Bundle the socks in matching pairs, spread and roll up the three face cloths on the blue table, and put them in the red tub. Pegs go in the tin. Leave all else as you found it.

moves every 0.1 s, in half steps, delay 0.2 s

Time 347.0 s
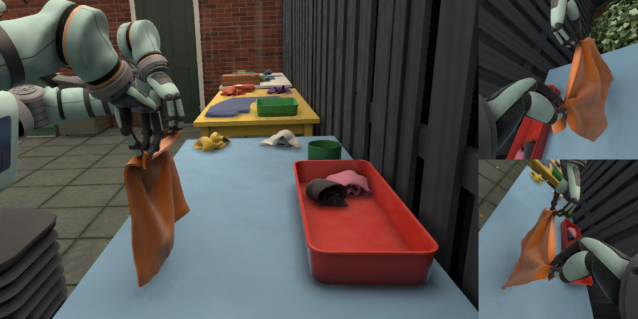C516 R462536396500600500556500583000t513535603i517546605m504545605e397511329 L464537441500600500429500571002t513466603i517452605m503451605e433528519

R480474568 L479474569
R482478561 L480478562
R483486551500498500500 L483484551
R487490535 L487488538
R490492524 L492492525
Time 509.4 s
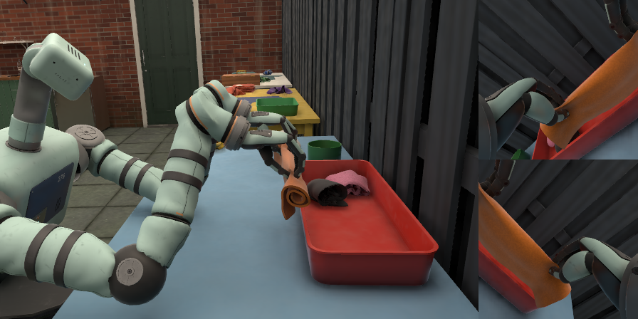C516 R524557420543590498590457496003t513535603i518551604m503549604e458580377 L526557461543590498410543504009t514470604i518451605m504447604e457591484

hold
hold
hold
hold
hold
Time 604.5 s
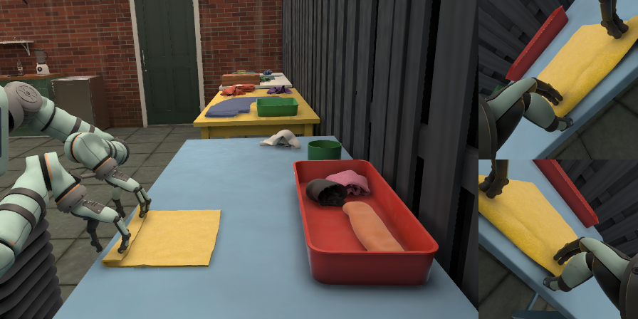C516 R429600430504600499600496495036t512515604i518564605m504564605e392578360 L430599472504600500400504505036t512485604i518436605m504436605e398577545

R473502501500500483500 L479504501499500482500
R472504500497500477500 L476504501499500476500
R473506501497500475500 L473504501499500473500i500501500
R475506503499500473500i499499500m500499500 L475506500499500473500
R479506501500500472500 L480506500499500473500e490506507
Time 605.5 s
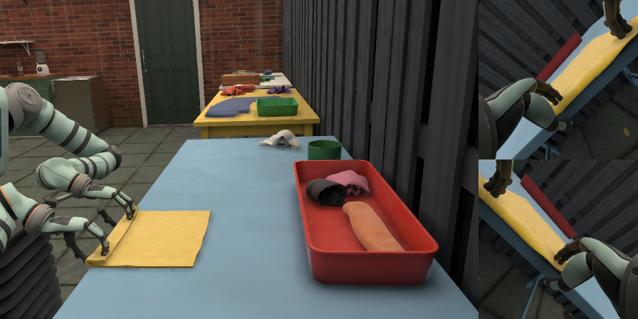C516 R420603430543590498590457496037t512515604i517564605m504564605e384584359 L422603472543590498410543505037t512485604i518436605m504436605e390583548

R489504500500500480500 L489504500499500482500m500502500
R492502500499498484500 L492502500500500486500
R494500500499498490500i501499500 L494500500500500492500
L497500500500500494500
R497498500 Li500501500
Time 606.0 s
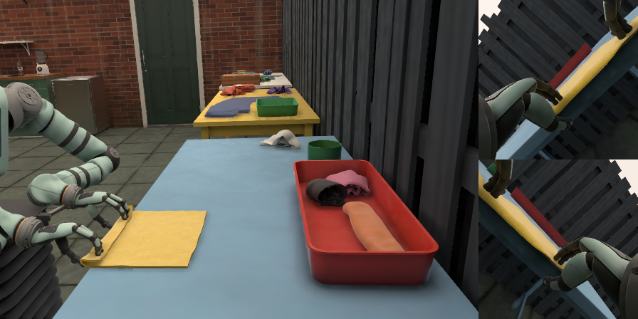C516 R417604431560580497580440497036t512515604i517564605m504564605e383585359 L419604472560580497420560504037t512485604i518436605m504436605e389584548

R497498500
hold
Rt500502500i500496500m500496500 Lt501497500i500503500m500504499
R500496500t500505500i499495500m500495500 L500496500t501495500i500505500m500506500
R503496500i499495500m500494500 L503494500i500505500
R503496500i500494500m500494500 L503494500t500496500i500505500m500505500
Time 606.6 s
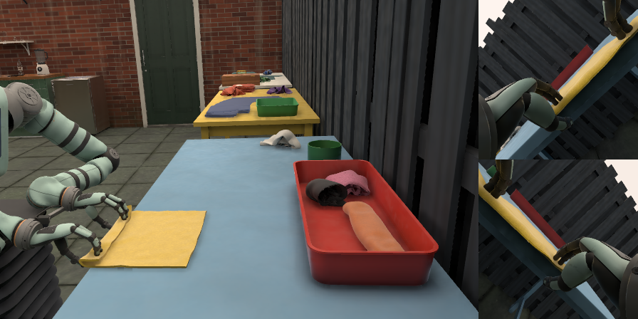C516 R417604431562579497579438497034t512516604i518562606m504563606e383585359 L419604472562578497422562504034t513484604i518437605m504438605e389584548

R503496500t500503501i500494500m500494500 L503494500t500496500i500506500m500506500
R503496500t500503500i500494499m500494499 Lt500496500i500506500m500506500
R503494500t500504500i500493499m500493499 L503496500t500496500i500506500m500506500
Rt500505500i500493500m500493500 L503494500t500496500i500507499m500507499
R501496499i500495500m500494500 L503494500t500496500i500507499m500507499
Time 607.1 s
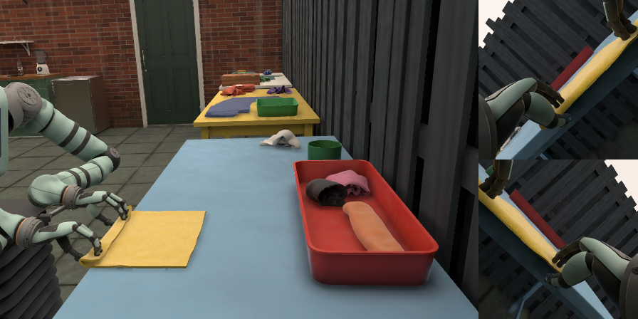C516 R418603431562579497579438497022t513521605i518556605m503556606e384584359 L420603472562578497422562504021t513478604i518444606m504444606e389583548

R503496500t500504500i500494500m500493499 L503496500t500496500i500506500m500506499
R503496500t500505500 L503496500t500495500
R503496500t500505500 L503496500t499495500
R503496500t500502500i500497499m500498499 L503496500t499497499i500503499m500501499
R503496500t500505498i500493498m500496498 L504496499t500494498i500506498m500503499
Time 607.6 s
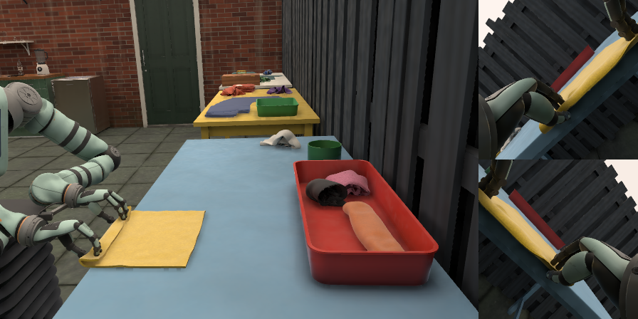C516 R419602430562579497579438497010t513527605i518549606m503550606e384584358 L421602472562578497422562504010t513474605i518451606m504451606e390583548

R504494499t501509497i499491497m500494498 L504496499t501491497i499509497m500504499
Rt501511496i499490497 Lt501489496i499509497m500504499
hold
hold
hold
hold
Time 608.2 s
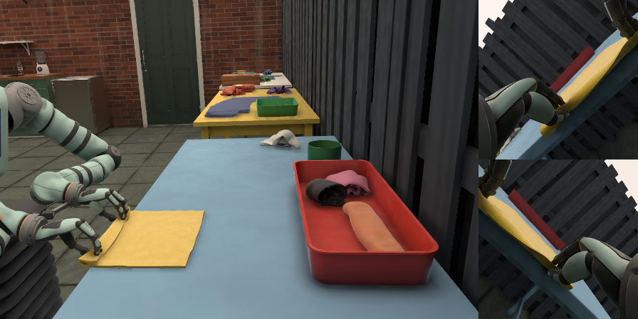C516 R420601430562579497579438497003t513531604i518546606m503547605e385583358 L422601472562578497422562504003t513471604i517455605m504455604e390583548

R500496500501502504500 L501496501500500506500
R503492500501502510500t501508498i499493497 L504490501500500511500
R506488500500500514500e508492500 L506486500501500516500
R507486499501500518500e508492500 L508486500501498521500
R510486499503502525500t500507498e504498501 L511486500501498527500e508494494
R511486500503502531500t500506498i500493498e503502506 L510486499501500530500e511494494
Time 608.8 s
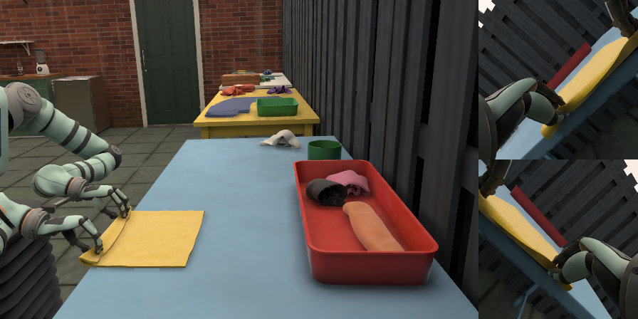C516 R421600430555584497584445496002t513531604i517546605m503546605e385583358 L423600472554584497416554504003t513471604i517456605m504455604e391582548

R508486500502500533500t500505498i500494498e503502508 L510486499502500533500e507498493
R508488500502500533500 L510488501502500533500e506502489
R510490499502500533500t500505499 L510490501502500533500e507502487
R510492499502500533500t500505499i500496499m500499500 L510492499502500533500e508502483
R511494500502500533500 L510494499502500533500e513498482
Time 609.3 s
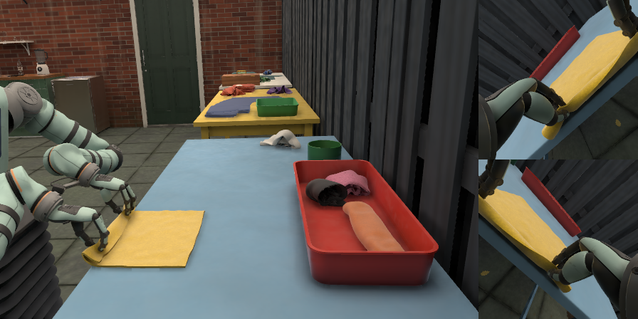C516 R424598430527596499596473495003t513530604i517545605m503545605e386584360 L426597472527596499404527504003t513471604i517456605m504455604e392582546

R511494500502500533500 L510496499502500533500
R511496500502500533500t500504499e518494516 L511496500502500533500
R511496500502498533500e533472501 L511496500502500533500
R511496500502498533500t500503499i500497499e542454491 L513496499502500533500
R513498499503500534500e542446489 L513496499503500534500e534462497
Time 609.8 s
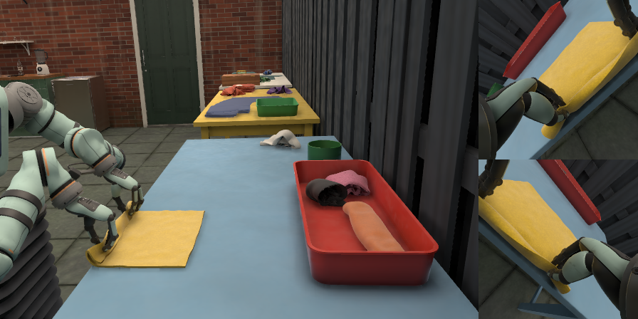C516 R426597430496600500600505495003t513529605i518545606m503545605e389584365 L428597472495600500400495505003t513471604i517456604m504455604e396582542

R513498499503500534500t500503499i500498499e538448490 L514496500503500534500e537452503
R513496499502500533500e530462499 L514498500500500534500e531460500
R514496500502500533500t500503499e524476507 L514498500500500534500e524472493
R516498499502500533500e520480511 L514498500502500533500
R516500499503500534500e517484514 L516500499502500533500
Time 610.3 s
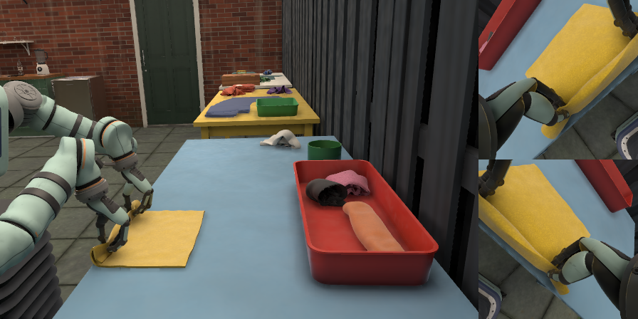C516 R429597430464593502593536495004t513529605i518545605m503545605e399571363 L432597472463593502407463504003t513471604i517456604m504455604e405572541

R516502499503500534500e517486517 L516502499502500533500
R518502499502500533500e518486518 L514502500500500531500
R518502499501500530500e518488521 L514502500500500531500
R514502500501500527500 L514504500501500527500
R511504500501500521500 L513502499501500521500
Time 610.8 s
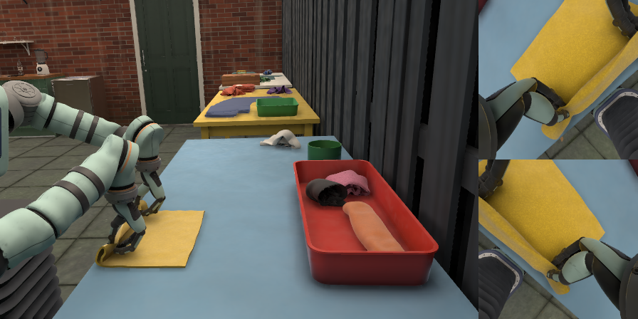C516 R434598430436577503577564496004t513528605i518544605m503545605e405566367 L435598472436577503424436504003t513471604i517456604m504455604e410566536

R507502499501500516500 L508500500500500517500
R504500499500500511500 L503500500500500511500
R503498500500500506500 L500498500
L499498501500500500500
R497496500
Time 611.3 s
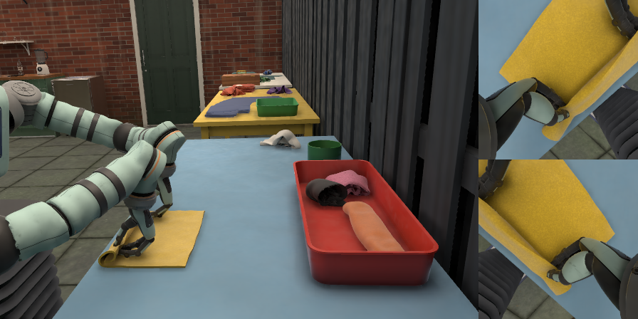C516 R436599430423564504564577497004t513528605i518544605m503545605e408563371 L438598472423564504436423503003t513471604i517456604m504455604e414562532

hold
Lt501490497
R499496499500500494500i499500500m500501500 L500494500500500494500t500492498i500502499m500499500
R500494500499500490500t500501500i500503500m500503500 L500492500500500492500t500498500i500497501m500496501
R500492500499502490500t500499500i500507500m500506500 L500492500500500489500t500502500i500493501m500493501
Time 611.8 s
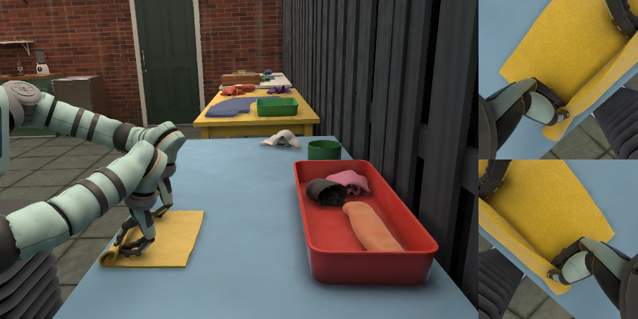C516 R436598430424565504565576497004t513528605i518544605m503545605e408563371 L438598472424565504436424503003t513471604i517456604m504455604e414562532

R500492500500500489500t500499500i500505500m500504500 L500492500500500489500
R500494500500500489500t500497500i500506500m500505500 L499494499499500490500t500504500i500493500m500495500
R500496500499500490500t500498500i500503500 L500496500500500489500i500496500m500498500
R500496500499500490500t500497500i500503500m500503500 L500496500500500489500i500497500m500498500
R500496500500500489500i500502500e493514504 L500496500500500489500e492514497
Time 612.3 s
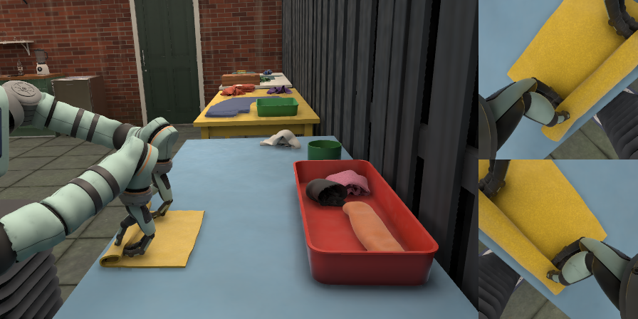C516 R437598430431572504572569496012t513527605i518552605m503552605e407564369 L439598472431572503428431503013t513474604i517448605m503448605e413563533

R500496500500500489500 L500496500500500489500t500501500
R499496501499500490500 L499496499499500490500
R497496500500500494500
L499496501500500497500
hold
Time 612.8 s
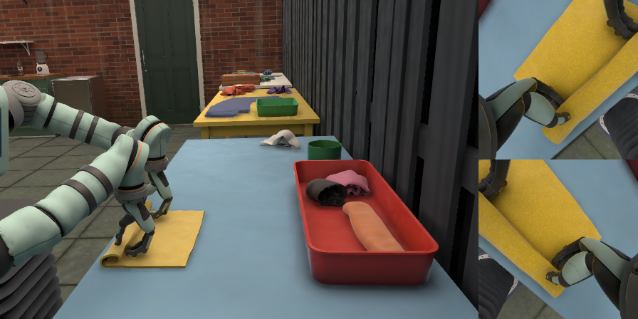C516 R438598430438579503579562496017t512525604i518554605m503554605e406566369 L439598471438579503422438504017t513475604i517446605m503446605e411565534

hold
R506498500500500503500 L504498499500500503500
R514496500500500506500 L513496499501500507500
R520494500500500508500 L521494499500500511500
R523492500499500510500t500497500i500503500m500503500 L524492499500500511500t500503500i500497500m500497500
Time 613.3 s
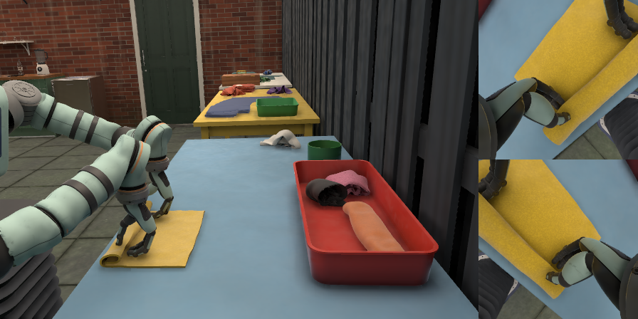C516 R439598430437578503577563496017t512525604i518554605m503554605e406566369 L441598471437578503422437504017t513475604i517446605m503446605e411565534

R518484499t500492500i500508500m500509500 L518486499t500509500i500491500m500491500
R511474500500500497500t500490500i500510500m500510500 L511476500500500497500t500510500i500490500m500490500
R503464500500500483500e501494496 L503462500500500483500
R497456500499500470500e496500487 L496456499499500470500
R492466500498500467500 L490468501498500467500e490512516
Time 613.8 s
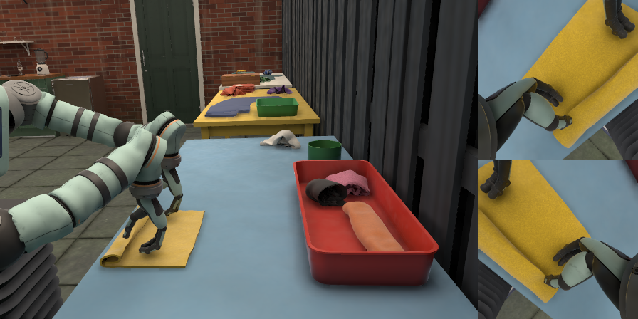C516 R444594429435576503576565496033t512517605i518562605m503562605e409561372 L446594471435576503425434503034t513483604i517437605m503438605e414561530

R484484501498500467500 L483484503498500467500
R470494501498500467500 L470492501498500467500
R459496502498500467500 L456496502498500467500
R452496503498498467500 L451498502498500467500
R451498502497498469500e479522485 L451498502498500467500e477526520
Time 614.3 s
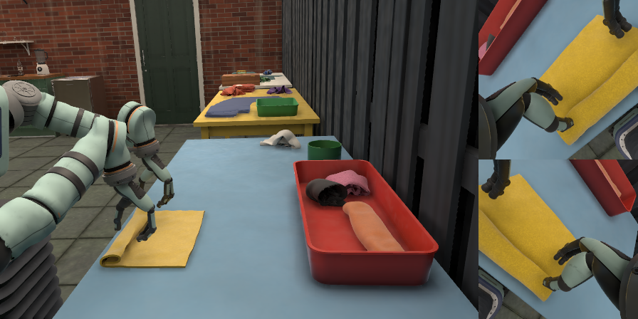C516 R440589429462592502592538495038t512514604i518565605m503564605e406563366 L442589471462592502408462504038t513486604i517435605m503436605e411563536

R458502503497500469500e479526490 L456502502500500469500e476530513
R469506503497500469500e477530494 L467506502499500470500
R476510501499500473500 L476510501499500473500
R482514501500500477500 L480514500500500477500
R487512501500500483500 L486512500501500484500
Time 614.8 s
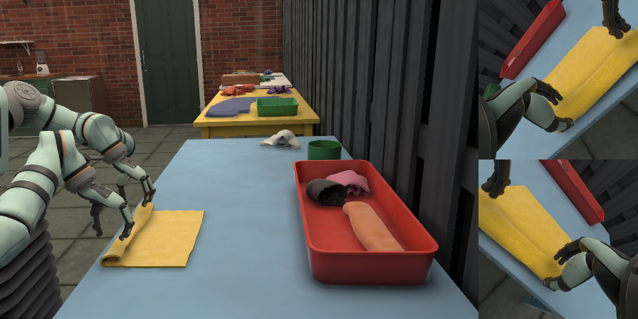C516 R431590430492600500600508495038t512514604i518565605m503564605e400570362 L432590472492600500400492505038t513486604i517435605m503436605e405570542

R492508500497500489500 L492508500500500489500
hold
hold
hold
R497500500501500499500 L497500500
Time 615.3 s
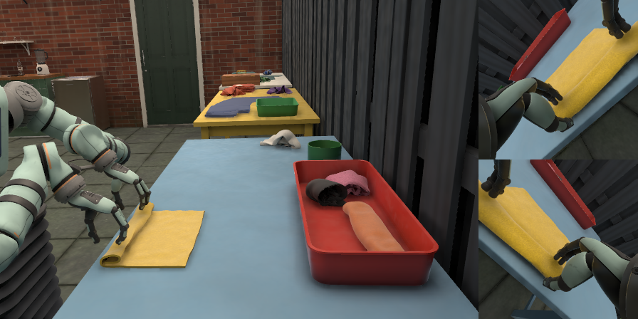C516 R429593430504600499600496495038t512514604i518565605m503564605e395575362 L430593472503600500400503505038t513486604i517435605m503436605e400576543

R494506500 L496504499
R494510500 L494510500
R496514501 L494514500
R496518501 L496518501
R494520500 L494522500500500497500
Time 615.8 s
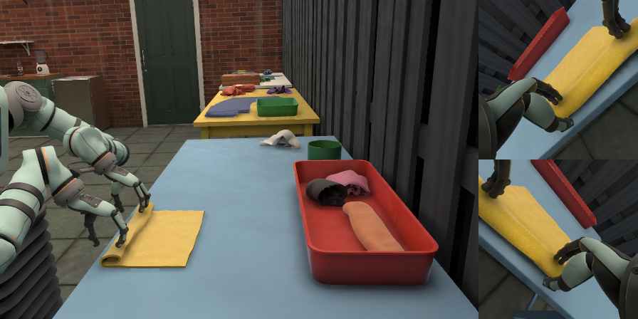C516 R429596430504600500600496495038t512514604i518565605m503564605e394576361 L430596472503600500400503505038t513486604i517435605m503436605e399577543

R486516500501500493500 L489516500500500492500
R477508500501500484500 L483508500499500484500
R470506501499500479500 L476506501499500479500
R469506503499500473500 L472506503499500473500
R472506503499500470500m501500500 L473506501499500470500i500501500
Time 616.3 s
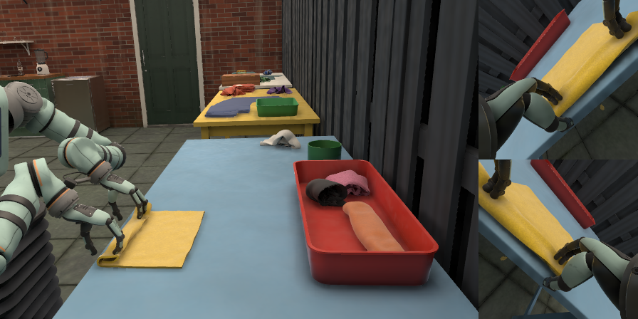C516 R426600430512599500599488495038t512514604i518565605m503565605e390579360 L427600472512599500401512504038t513486604i517435605m503435605e395580545

R475508500499500470500i500498500 L475506500499500470500
R479508501499500473500 L477506500500500472500i501502500
R482506501499500473500 L483506500500500472500m500500501
R483506500499500470500m500498501e500500497 L484506501499500470500e499498507
R483508500499500470500e501500499 L483506500497500472500m500501500e500498506
